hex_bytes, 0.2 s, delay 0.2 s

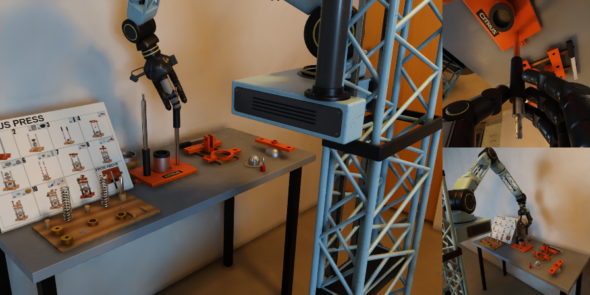R -154 377 1509, 39 91 11, -19 -3 98, 20, tips 0 -21 176, 30 17 177, 0 22 178, -30 17 177. Base. Camera 629, 0 34 94, 100 -1 0

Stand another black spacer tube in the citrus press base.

8E87F29727F879B807F6E800800800800800800800800800800800800800800800
